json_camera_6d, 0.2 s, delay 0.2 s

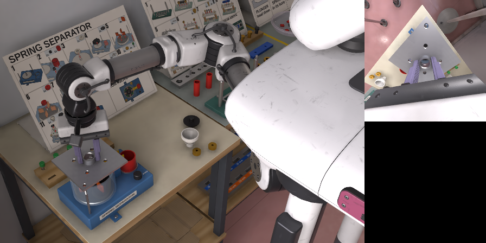R -226 83 1140, -1 75 67, -97 16 -19, 31. Base. Camera 989, 0 -75 -67
{"arm": {"position": [-0.226, 0.083, 1.140], "rotation": [0.253, 0.647, -0.719, -0.967, 0.162, -0.194], "gripper": 0.031}, "base": [0.000, 0.000, 0.000]}

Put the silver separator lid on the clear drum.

{"arm": {"position": [-0.226, 0.086, 1.142], "rotation": [0.254, 0.646, -0.720, -0.967, 0.160, -0.197], "gripper": 0.000}, "base": [0.000, 0.000, 0.000]}
